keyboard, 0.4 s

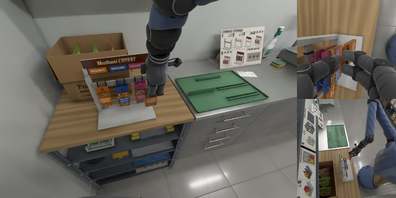R 12 330 399, -8 93 35, 23 36 -90, 0, tips 0 -20 177, 15 0 171, -15 -1 171. Base. Camera 552, 0 70 72, 100 0 0

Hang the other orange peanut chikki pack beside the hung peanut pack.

> a87 f4 s29 i1
